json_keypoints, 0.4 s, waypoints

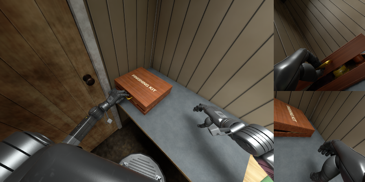R 391 -208 954, 20 19 -96, 94 24 24, 66, tips 15 6 124, 21 87 125, 4 87 125, -13 88 122, -27 90 109. L 451 229 902, 78 -44 -45, -39 23 -89, 0, tips 15 -42 124, 24 -50 126, 6 -47 123, -10 -43 56, -22 -42 51. Base. Head 18 48. Camera 70 24 1431, 63 21 -75, 31 -95 0
{"right": {"points": [367.6, -231.1, 1069.2, 350.7, -218.8, 943.5, 431.4, -197.8, 964.0], "thumb": [15.1, 5.9, 124.2], "index": [20.8, 86.8, 125.5], "middle": [3.7, 86.8, 125.2], "ring": [-12.5, 87.5, 121.8], "little": [-27.4, 90.0, 108.9]}, "left": {"points": [357.7, 281.0, 956.7, 447.0, 231.0, 893.3, 454.8, 226.4, 911.1], "thumb": [15.1, -42.3, 123.6], "index": [23.8, -49.9, 125.6], "middle": [5.9, -46.5, 123.4], "ring": [-9.9, -43.2, 56.0], "little": [-21.9, -41.6, 50.7]}, "base": [0.0, 0.0, 0.000], "head": [0.316, 0.839]}

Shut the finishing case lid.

{"right": {"points": [367.5, -231.1, 1069.3, 350.5, -218.8, 943.6, 431.3, -197.8, 964.1], "thumb": [15.0, 6.2, 124.2], "index": [20.7, 87.0, 125.5], "middle": [3.7, 87.0, 125.2], "ring": [-12.5, 87.7, 121.8], "little": [-27.4, 90.0, 109.0]}, "left": {"points": [355.2, 282.2, 947.4, 444.7, 231.6, 884.6, 452.5, 227.2, 902.5], "thumb": [13.9, -57.8, 117.6], "index": [21.8, -43.2, 123.7], "middle": [5.4, -41.9, 120.9], "ring": [-10.1, -42.6, 55.8], "little": [-21.6, -41.6, 50.6]}, "base": [-0.1, 0.0, 0.000]}
